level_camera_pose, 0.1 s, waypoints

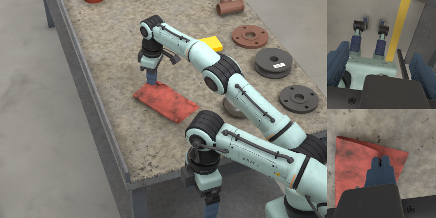R -55 1212 1426, -4 100 4, 32 -2 95, 3. L 74 1004 761, 0 100 0, -32 0 95, 94. Camera 2115, -1 69 73, 100 1 0
R486803607496600504532498595003 L519751440500600500468500595094

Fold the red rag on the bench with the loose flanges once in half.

R487807609496600505532497595003
